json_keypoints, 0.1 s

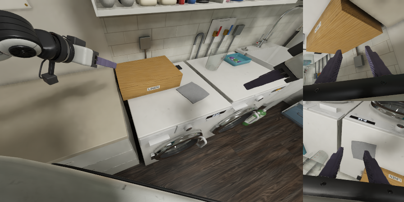R 493 -299 259, 50 0 -86, -50 82 -29, 52. L 517 282 257, 77 -13 -62, 19 98 4, 60. Base. Camera 146 14 485, 64 12 -76, 18 -98 0
{"right": {"points": [432.9, -299.5, 363.2, 511.4, -328.6, 269.9, 475.2, -269.5, 249.1]}, "left": {"points": [424.0, 297.4, 331.8, 524.3, 321.4, 258.6, 508.9, 243.0, 255.4]}, "base": [0.0, 0.0, 0.000]}

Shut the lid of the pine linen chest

{"done": true}
